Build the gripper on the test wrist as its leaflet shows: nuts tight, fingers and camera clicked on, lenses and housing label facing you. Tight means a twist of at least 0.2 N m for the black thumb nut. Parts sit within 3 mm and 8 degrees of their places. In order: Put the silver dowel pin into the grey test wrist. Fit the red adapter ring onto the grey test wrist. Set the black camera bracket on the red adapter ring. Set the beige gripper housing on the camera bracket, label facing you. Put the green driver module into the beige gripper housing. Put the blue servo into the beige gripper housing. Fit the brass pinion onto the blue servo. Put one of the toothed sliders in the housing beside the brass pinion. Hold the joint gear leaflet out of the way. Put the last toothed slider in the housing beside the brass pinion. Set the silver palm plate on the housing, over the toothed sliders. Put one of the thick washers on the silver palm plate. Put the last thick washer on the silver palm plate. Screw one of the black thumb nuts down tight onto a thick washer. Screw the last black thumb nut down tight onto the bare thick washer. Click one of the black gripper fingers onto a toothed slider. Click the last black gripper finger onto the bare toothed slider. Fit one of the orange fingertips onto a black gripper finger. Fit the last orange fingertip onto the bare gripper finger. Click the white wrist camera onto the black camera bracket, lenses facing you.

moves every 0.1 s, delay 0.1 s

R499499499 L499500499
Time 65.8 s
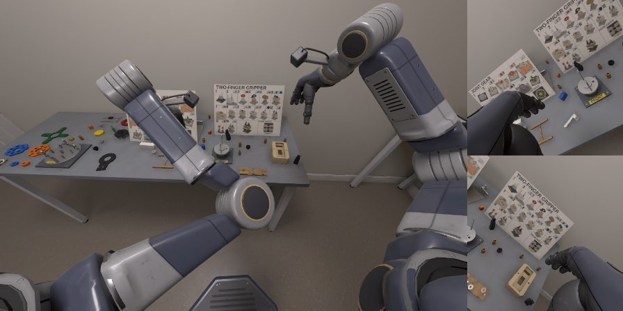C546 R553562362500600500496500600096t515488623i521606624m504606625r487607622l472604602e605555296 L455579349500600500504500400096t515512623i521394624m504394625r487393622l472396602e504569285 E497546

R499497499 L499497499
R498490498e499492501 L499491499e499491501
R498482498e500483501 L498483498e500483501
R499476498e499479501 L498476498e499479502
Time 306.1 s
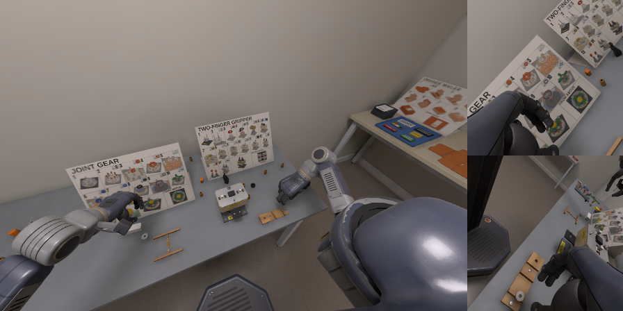C546 R559657334499600500411499454030t515524625i523569625m506570625r490540566l479539560e588618276 L415625306499599512504512401025t515473625i524433626m506433626r490459566l478461560e383596205 E480546

R499523496500493500500e509492503 L456492476501488500500
R500514498500498500500e505495502 L456492477502488501500
Re502498501 L455492476502487501500
R500500499 L456492476501488501500
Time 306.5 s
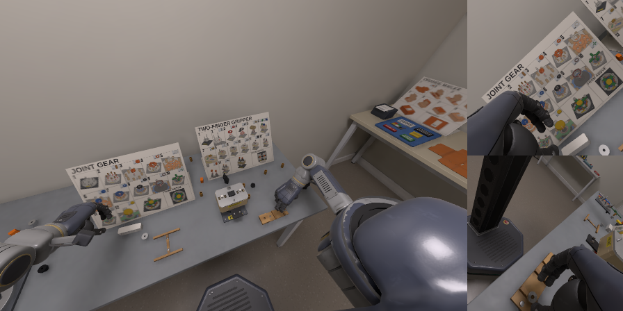C546 R558667332500600500419500442031t515524625i523569625m506570625r490540566l479539560e592615277 L395622296497599514523514404025t515473625i524433626m506433626r490459566l478461560e389593188 E480546

L456492477501488501500
L464492483501490501500e516518494
L478495489501494500500e526550515
L487498491500496500500e523544517
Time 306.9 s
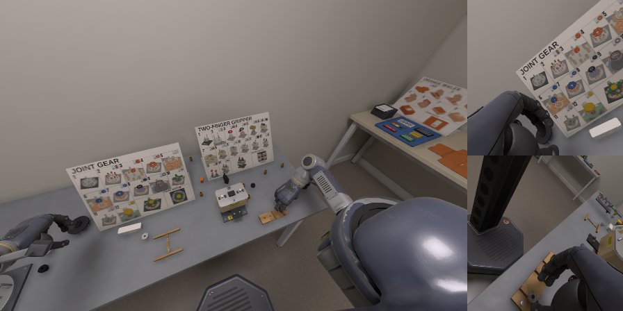C546 R558667332500600500419500442031t515524625i523569625m506570625r490540566l479539560e592615277 L377618287493599515539517409025t515473625i524433626m506433626r490459566l478461560e395594180 E480546

L490499492500497500500e511519509
L489498493500497500500e505509505
L489498493500497500500e505508505
L488498493500497500500e504507505
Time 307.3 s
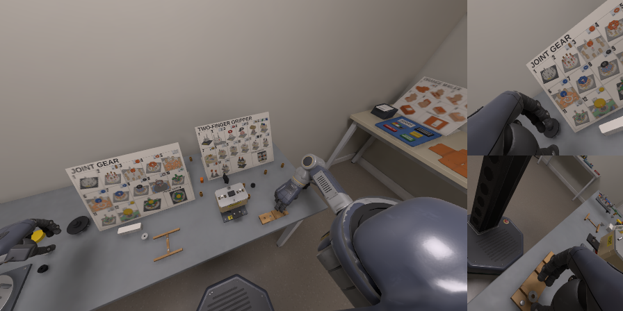C546 R558667332500600500419500442031t515524625i523569625m506570625r490540566l479539560e592615277 L371618284493599515544517412025t515473625i524433626m506433626r490459566l478461560e402607185 E480546

L487497492501496501500e505509506
L487497492501496501500e505510508
L491498495500497500500e503506506
hold
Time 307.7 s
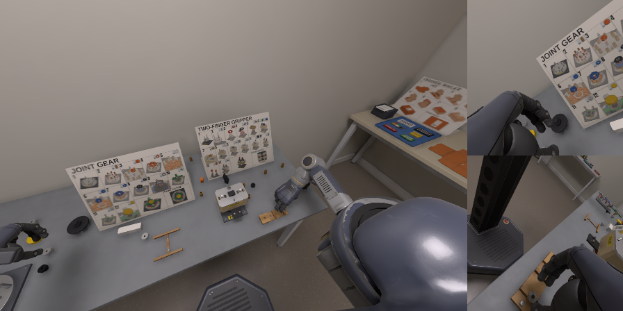C546 R558667332500600500419500442031t515524625i523569625m506570625r490540566l479539560e592615277 L365617281491598516548518414025t515473625i524433626m506433626r490459566l478461560e405611187 E480546

hold
hold
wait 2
L501499499
L502499499
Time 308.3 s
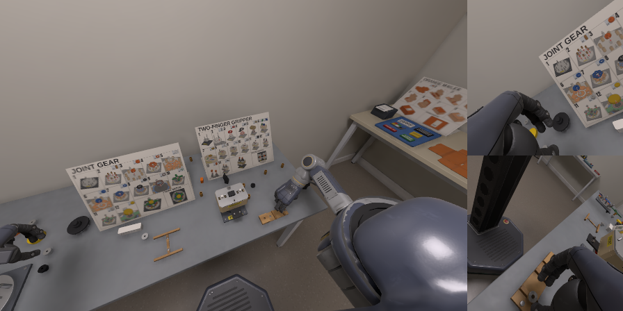C546 R558667332500600500419500442031t515524625i523569625m506570625r490540566l479539560e592615277 L364617281491598515549517415025t515473625i524433626m506433626r490459566l478461560e405611188 E480546

hold
hold
hold
R500505500 L500500499
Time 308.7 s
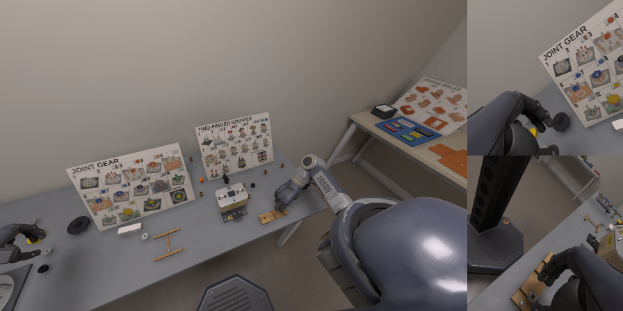C546 R558667332500600500419500442031t515524625i523569625m506570625r490540566l479539560e592615277 L365617281491598515549517415025t515473625i524433626m506433626r490459566l478461560e405611188 E480546

R501511500
R501513500
R501513500
R500510500
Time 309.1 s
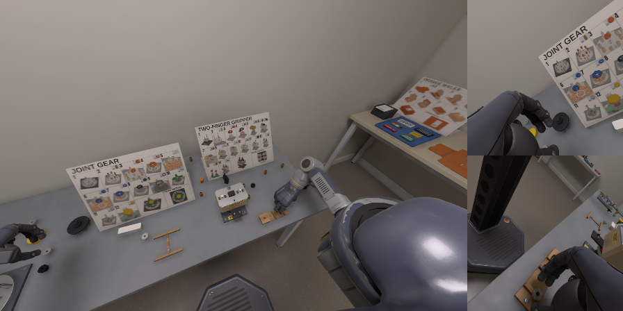C546 R558672332500600500419500442031t515524625i523569625m506570625r490540566l479539560e591615277 L365617281491598515549517415025t515473625i524433626m506433626r490459566l478461560e405611188 E480546

R500508500
hold
hold
hold
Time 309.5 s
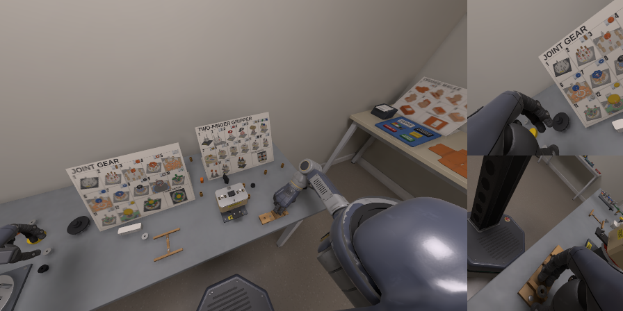C546 R558675332500600500419500442031t515524625i523569625m506570625r490540566l479539560e590616278 L365617280491598515549517415025t515473625i524433626m506433626r490459566l478461560e405611188 E480546

hold
Rt500506500i500496500m500495500
Ri500495500
Rt500506500i500495500m500494500
Rt500505500i500495500m500494500
Rt500501500i500499500m500499500
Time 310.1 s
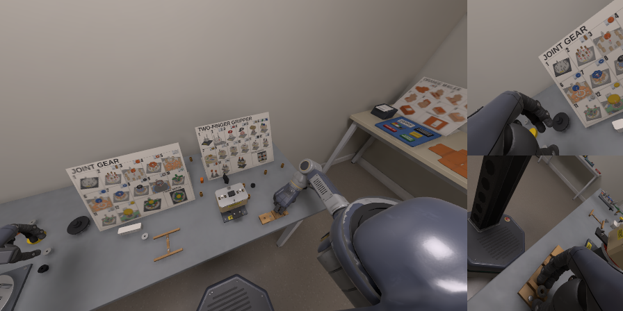C546 R558674332500600500419500442021t515529625i523565625m506565626r490540566l479539560e590616278 L365617281491598515549517415025t515473625i524433626m506433626r490459566l478461560e405611188 E480546

Rt500506498i500497499m500497498r500501498l500500498
Rt500502499i500499499m500498499r500501500l501500500
Rt500506498i500497499m500496499r500500498l500500499
Rt500504499r500500497l500500498
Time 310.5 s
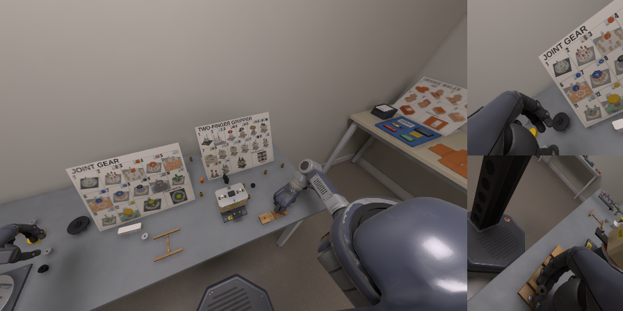C546 R558674332500600500419500442013t515534624i523562625m506561624r490541565l479539559e590616278 L365617281491598515549517415025t515473625i524433626m506433626r490459566l478461560e405611188 E480546

hold
Rr500500497l501500497
R500499499r500500497
R500493499l500501498
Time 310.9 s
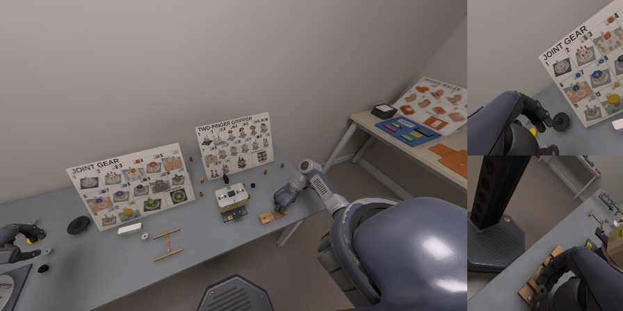C546 R558674332500600500419500442011t515534624i524561625m506560625r490540562l479539556e590616278 L365617281491598515549517415025t515473625i524433626m506433626r490459566l478461560e405611188 E480546

R500485499r500501498
R497475499
R491466499500501500500e511490503
R481463499500503500500e514485507
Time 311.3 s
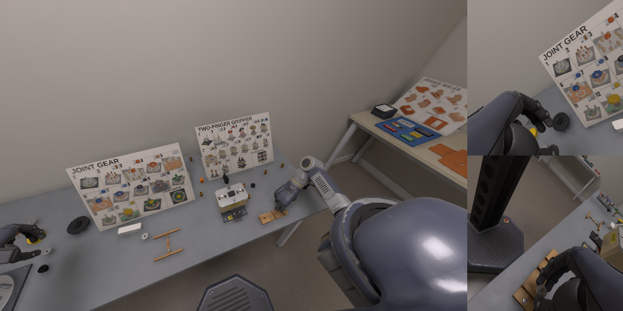C546 R557668332500600500419500442011t515534624i524561625m506560625r490541560l478540554e591615277 L365617280491598515549517415025t515473625i524433626m506433626r490459566l478461560e405611188 E480546

R470464498500504500500e513484510
R460469498500505500500e504491513
R456474498499506500500e495499514
R454477498500506501500e490502516
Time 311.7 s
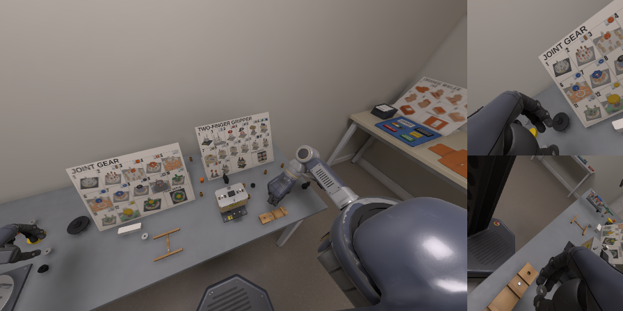C546 R545653332501600500415501447011t515534624i524561625m506560625r490541559l478540554e595609281 L365617281491598515549517415025t515473625i524433626m506433626r490459566l478461560e405611188 E480546

R453478498500506501500
R454478498500506501500
R454478498500506501500
R454478498500506500500
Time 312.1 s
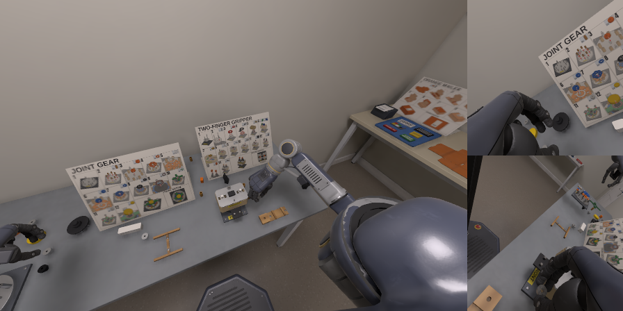C546 R524643332500600500411500455011t515534624i524561625m506560625r490541559l478540554e591610289 L365617281491598515549517415025t515473625i524433626m506433626r490459566l478461560e405611188 E480546

R456479498501506500500e485493526
R460487498501505501500e483498520
R467497498500504501500e480505513
R478508499500503501500
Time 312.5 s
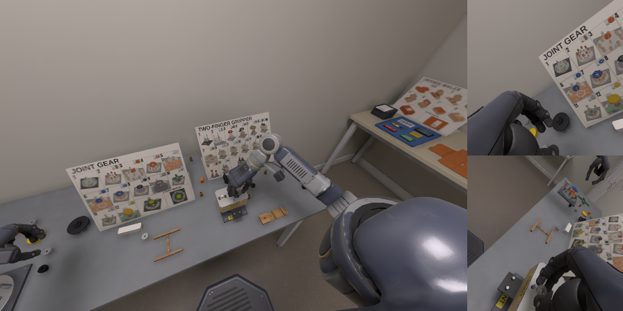C546 R504635331501600500407501462011t515534624i524561625m506560625r490541559l478540554e583609300 L365617280491598515549517415025t515473625i524433626m506433626r490459566l478461560e405611188 E480546

R490515499
R497515499
R500512499
R501507499
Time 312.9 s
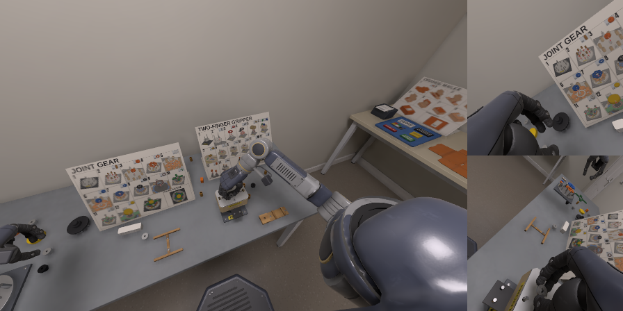C546 R498639331500600500407500464011t515534624i524561625m506560625r490541559l478540554e579612300 L365617280491598515549517415025t515473625i524433626m506433626r490459566l478461560e405611188 E480546

hold
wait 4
R501499499
Rt501503499m500498499l500500499
hold
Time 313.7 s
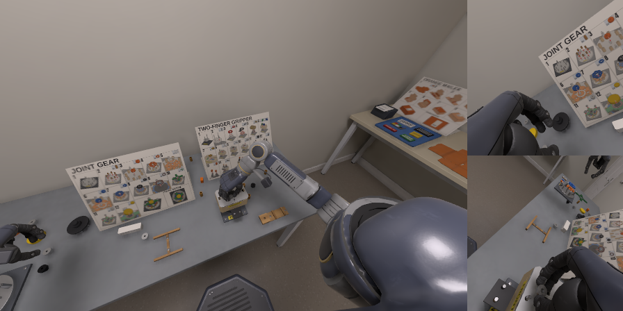C546 R498641331500600500407500464011t515534624i524561625m506560625r490541559l478540554e579612299 L365617280491598515549517415025t515473625i524433626m506433626r490459566l478461560e405611188 E480546

hold
R505502498500501501500
R509504497501501502500
R509505497501500503500
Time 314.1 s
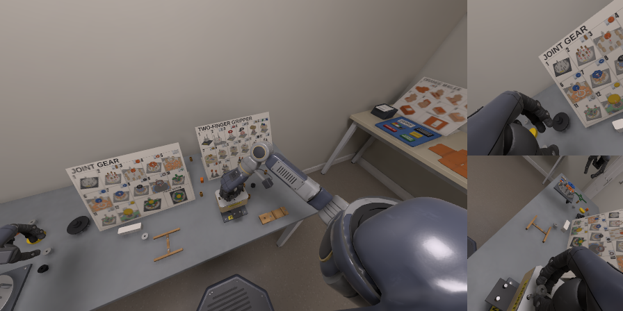C546 R499642331499600500406499465011t516534623i524561625m507560624r490541559l478540554e580613298 L365617280492598515549517415025t515473625i524433626m506433626r490459566l478461560e405611188 E480546

R508504497
R504503498500500501500
R501501499
hold
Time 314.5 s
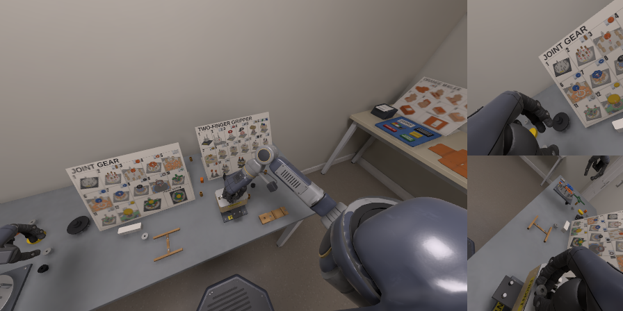C546 R501644330496600501406497465011t516534623i524561625m507560624r490541559l478540554e581615293 L365617280491598515549517415025t515473625i524433626m506433626r490459566l478461560e405611188 E480546

hold
R501501499
R502503499
R502504499501500500500
R501503499
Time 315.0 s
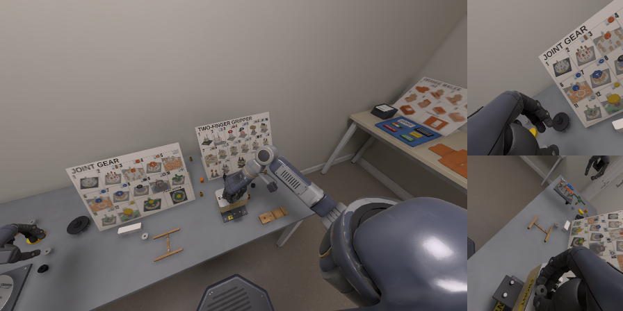C546 R501644330496600501406497465011t516534623i524561625m507560624r490541559l478540554e581616293 L365617280491598515549517415025t515473625i524433626m506433626r490459566l478461560e405611188 E480546

hold
hold
R501500499
hold
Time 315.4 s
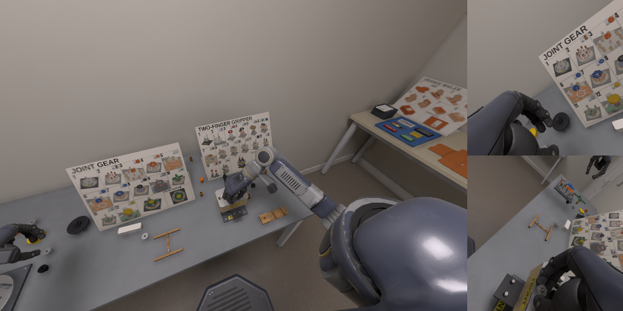C546 R501645330496600502406497465011t516534623i524561625m507560624r490541559l478540554e581616292 L365617280491598515549517415025t515473625i524433626m506433626r490459566l478461560e405611188 E480546

Rt500502500
Rt500501500i500499500m500499500
Rt500499500i500501500m500501500
Rt500498500i500502500m500502500
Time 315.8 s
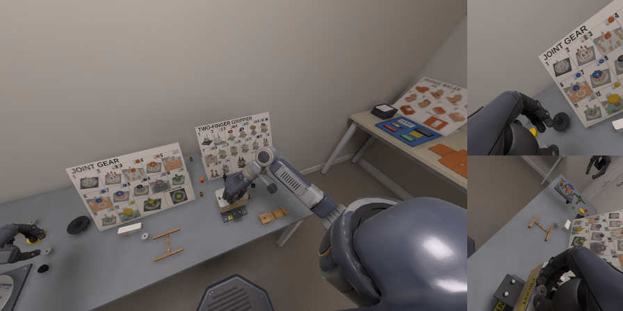C546 R501645330496600502406497465012t516534624i524561625m507560625r490541559l478540554e581616292 L365617280491598515549517415025t515473625i524433626m506433626r490459566l478461560e405611188 E480546

Rt500497500i500504500m500503500
Ri500503500
Ri500501500
Rt500498500
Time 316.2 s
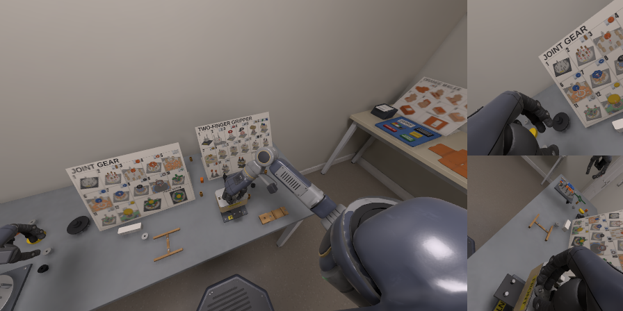C546 R501645330496600502406497465017t516532624i524565625m507563625r490541559l478540554e581616292 L365617280491598515549517415025t515473625i524433626m506433626r490459566l478461560e405611188 E480546

Ri500499500
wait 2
R501493499t500490500i500508500m500509500r500500502l500500502
R501485500t500487500r500500503l501498503
R501476504500502500500t500491501i500507501m500508501r499500504l501498503
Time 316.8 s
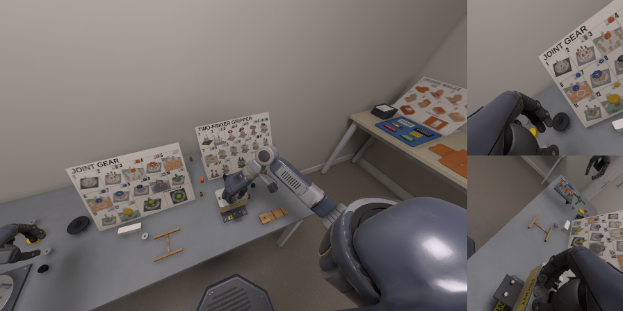C546 R501643330496600502406497465027t515526624i524568625m507568625r490541560l478540555e581616293 L365617280491598515549517415025t515473625i524433626m506433626r490459566l478461560e405611188 E480546

R503474510500505500500t500497501i500503501l501499503e504487515
R506488524499512500500r500500502e504490510
R509505538499519500500i500501500m500501500r500500502
R511515543500521499500l500500501
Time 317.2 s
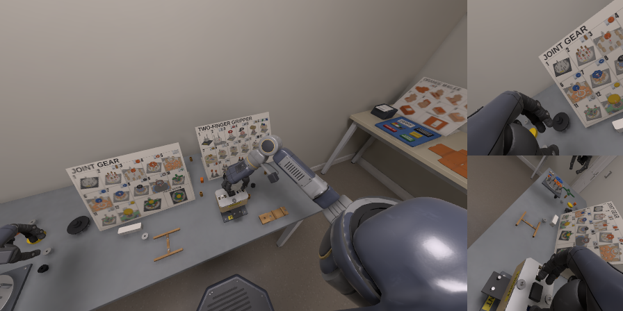C546 R503637338497600502402497478038t515520625i524573626m507573626r490541564l479539558e582612298 L365617280491598515549517415025t515473625i524433626m506433626r490459566l478461560e405611188 E480546

R512518542500522499500l500500501
R515519539500524500500r500499501
R518520535500525500500
R523521528500526499500r500499501e502507488
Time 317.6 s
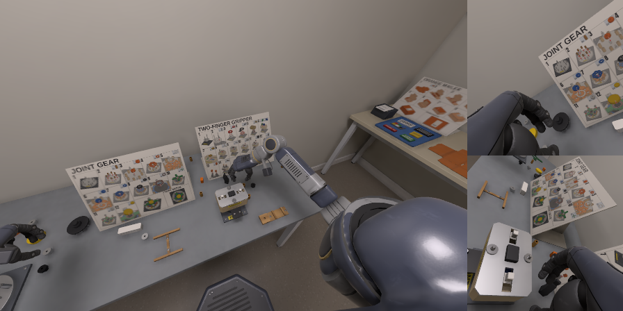C546 R509645356498600501401498513038t515520625i524573626m507573626r490541565l479539559e581613297 L365617280491598515549517415025t515473625i524433626m506433626r490459566l478461560e405611188 E480546

R527522520500526499500
R529522512500526499500
R528523507500525500500
R523526504500520500500
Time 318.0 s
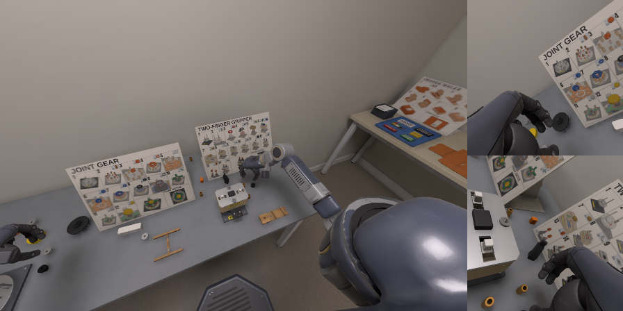C546 R520654365500600500414500550038t515520625i524573626m507573626r490540566l479539559e581617289 L365617280491598515549517415025t515473625i524433626m506433626r490459566l478461560e405611188 E480546

R517528503500514499500
R510524502500508499500
R504518500
R501509499501501500500
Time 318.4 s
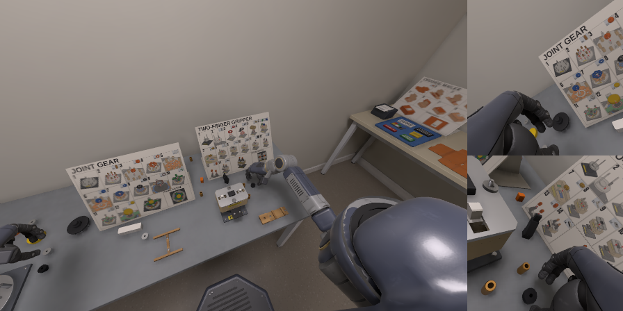C546 R527665366500600500424500565038t515520625i524573626m507573626r490540566l479539559e578623281 L365617280491598515549517415025t515473625i524433626m506433626r490459566l478461560e405611188 E480546

hold
R500499499500500500500
hold
R501501499
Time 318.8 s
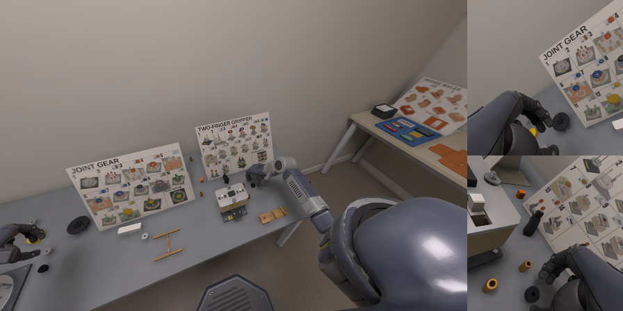C546 R527667366500600500425500566038t515520625i524573626m507573626r490540566l479539559e577623280 L365617280491598515549517415025t515473625i524433626m506433626r490459566l478461560e405611188 E480546

R500505499500499500500e502498502
R499510499500498500500
R500512499500498500500
R500512499
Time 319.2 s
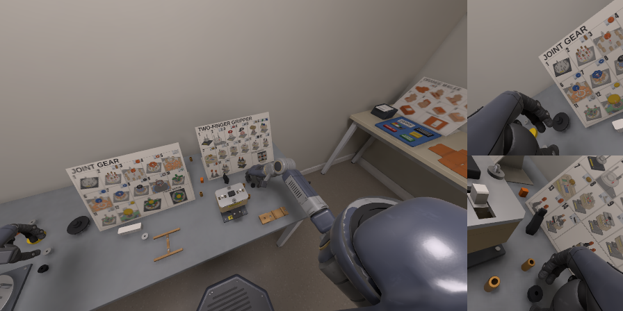C546 R526670366500600500423500564038t515520625i524573626m507573626r490540566l479539559e578623280 L365617280491598515549517415025t515473625i524433626m506433626r490459566l478461560e405611188 E480546

R500510499
R500507500
R501503500
R501501499
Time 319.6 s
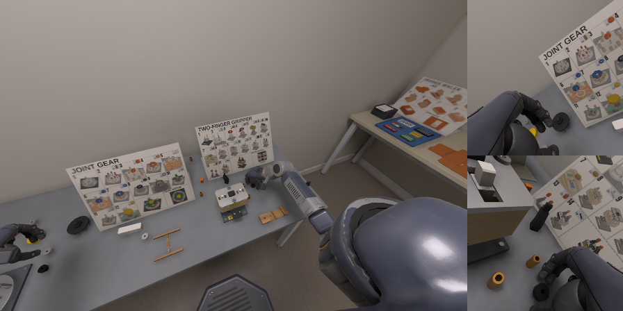C546 R526674366500600500423500564038t515520625i524573626m507573626r490540566l479539559e577624280 L365617280491598515549517415025t515473625i524433626m506433626r490459566l478461560e405611188 E480546

hold
hold
Rt500505500i500495500m500495500
Rt500506500i500494500
Ri500494500m500494500
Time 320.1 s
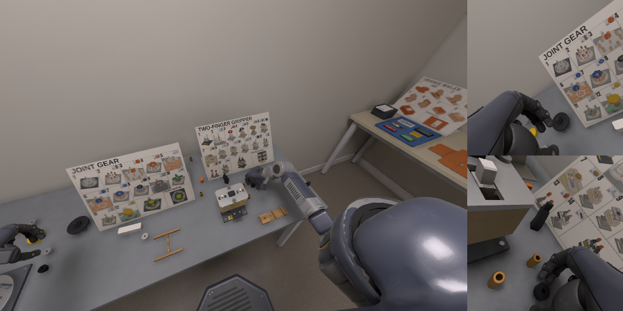C546 R526675366500600500423500564037t515521625i524573626m507573626r490540566l479539559e577624280 L365617280491598515549517415025t515473625i524433626m506433626r490459566l478461560e405611188 E480546

Rt500505500i500494500m500494500
Rt500505500i500494500m500494500
Rt500505500i500494500m500494500
Rt499505500i500494500m500494500
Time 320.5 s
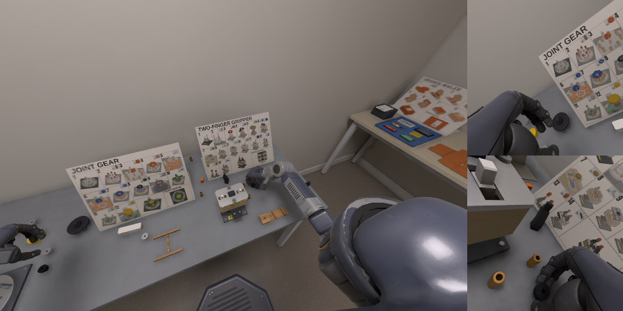C546 R526675366500600500423500564022t516528625i524565626m507565626r490540566l479539559e577624280 L365617280491598515549517415025t515473625i524433626m506433626r490459566l478461560e405611188 E480546

Rt500503499i500498499m500498499
Rt500508497i499497498m499497497r500500498l500501499
Rt501513496i499496498m499495497r500500497l501500497
Ri499495498
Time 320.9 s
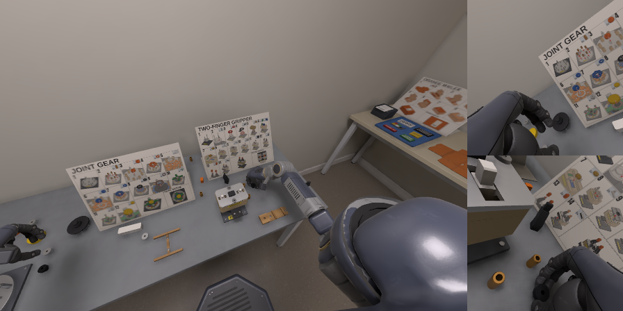C546 R526675366500600500423500564020t515528625i524562625m507563626r490540566l479539559e577624280 L365617280491598515549517415025t515473625i524433626m506433626r490459566l478461560e405611188 E480546

Rr500500497l501501497
Rt501507498i499496499m500496498r500500497l501501497
hold
Rr500500497l500500498
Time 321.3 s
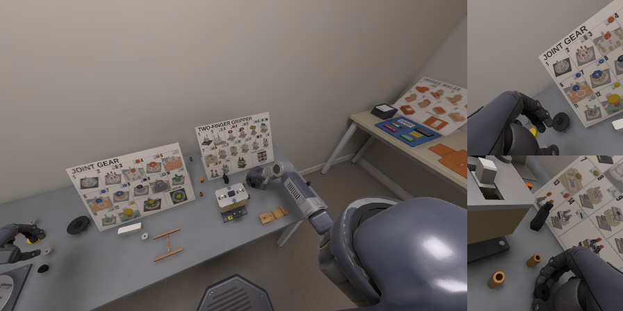C546 R526675366500600500423500564018t515529624i524562625m506563625r490540562l479540555e577624280 L365617280491598515549517415025t515473625i524433626m506433626r490459566l478461560e405611188 E480546

R501498500t501508498m500496499l500500498
R501492500
R500484499r500501498l500501499
R500472499
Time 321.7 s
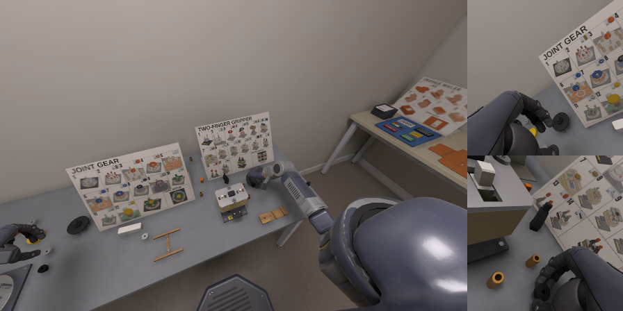C546 R526673366500600500423500564019t515529624i524562625m506563625r490540559l479540553e577624280 L365617280491598515549517415025t515473625i524433626m506433626r490459566l478461560e405611188 E480546

R500462498500499500500
R497455493500496500500r500501499l500501499e513489511
R492452486500492500500
R485457476499486500500
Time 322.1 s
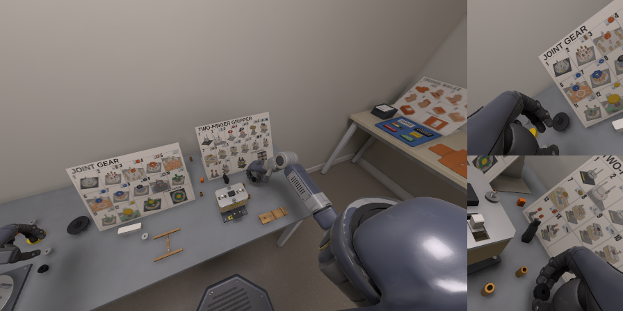C546 R526658365500600500421500562019t515529624i524562625m506563625r490541557l479541552e580621283 L365617280491598515549517415025t515473625i524433626m506433626r490459566l478461560e405611188 E480546

R479464469499481500500t501510498i499495499m500495498r499501499
R475469464500478500500t501511497
R474472461500476500500r500501499
R474473461499476500500t501511497i499494498m500494498r500501499e503489516
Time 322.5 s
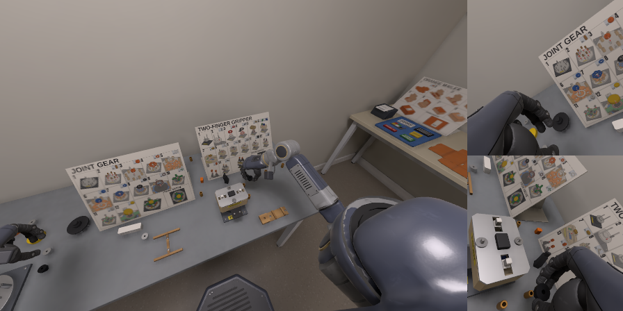C546 R517641352501600500408500539018t515529624i523562626m506563625r490542557l478541551e584617286 L365617280491598515549517415025t515473625i524433626m506433626r490459566l478461560e405611188 E480546

R474475462499476500500e502488519
R476481464499477500500e498491518
R479490468499480500500e496495514
R485503478499487501500
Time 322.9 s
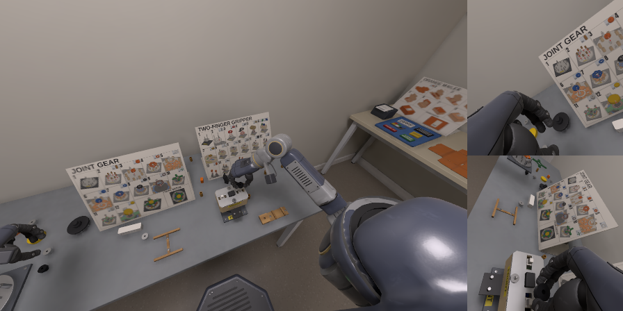C546 R506631336501600500400501504018t515530624i523562625m507563625r490543556l478541551e584613294 L365617280491598515549517415025t515473625i524433626m506433626r490459566l478461560e405611188 E480546

R492513488500493501500t500509498i500496499m500495498
R498515494t500508498m500496498
R500513497t500507498i500497499
R501507499t501508498
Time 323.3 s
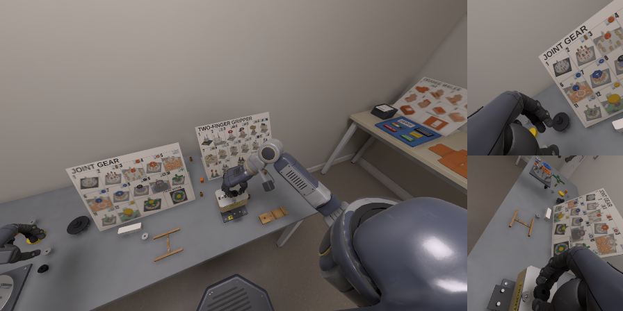C546 R501634330501600500400501491018t515529624i524562625m507563625r490543556l478541551e582615293 L365617280492598515549517415025t515473625i524433626m506433626r490459566l478461560e405611188 E480546

R501502500
hold
hold
R500502499499501500500
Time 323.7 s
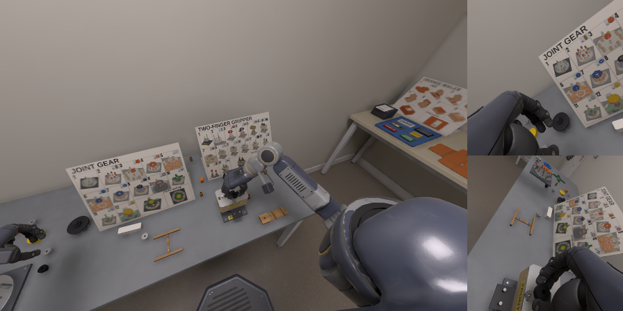C546 R501636330500600500400500491019t515529624i524562625m507563625r490543556l478541551e582616292 L365617280491598515549517415025t515473625i524433626m506433626r490459566l478461560e405611188 E480546

R500506499499502500500
R500508499500503500500
R500507499500503500500
R500506499500502500500
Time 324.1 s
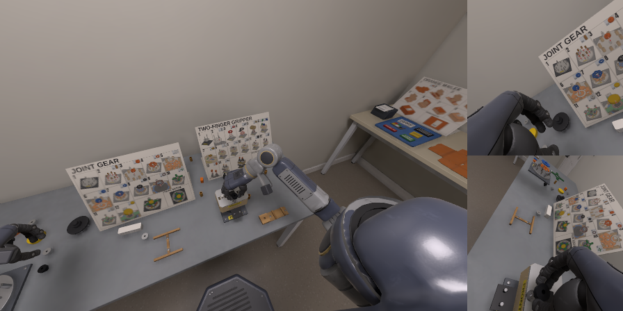C546 R501639330501600499400500494019t515529624i524562625m507563625r490543556l478541551e581617290 L365617280491598515549517415025t515473625i524433626m506433626r490459566l478461560e405611188 E480546

R500506499500502500500
R501505499
R501504499
hold
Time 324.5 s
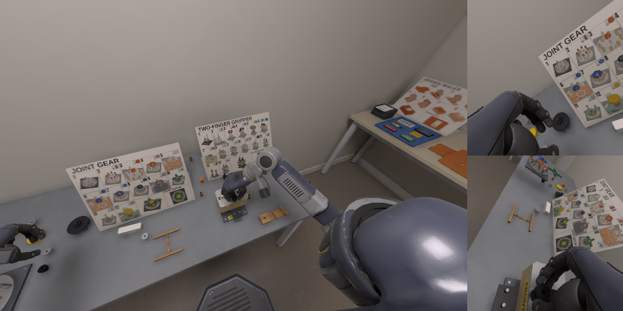C546 R501642330501600499400501497019t515529624i524562625m507563625r490543556l478541551e581618288 L365617280491598515549517415025t515473625i524433626m506433626r490459566l478461560e405611188 E480546

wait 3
R501501499
hold
hold
R501501499500520500500t502510498i499496499m499495499
